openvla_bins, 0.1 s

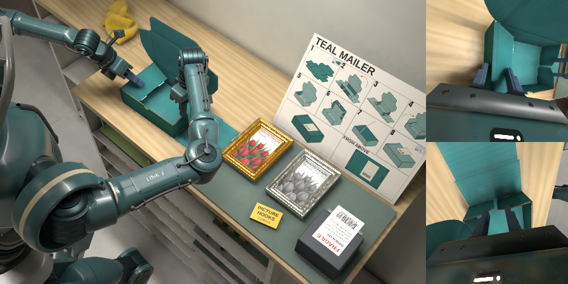R -73 -98 1367, -9 56 82, -68 57 -46, 34. L -241 -192 1447, 55 43 72, 61 39 -69, 39. Base. Camera 1124, -1 -58 -81

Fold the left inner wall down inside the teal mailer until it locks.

128 128 128 128 128 128 78 128 129 130 133 122 129 77 128 128 128
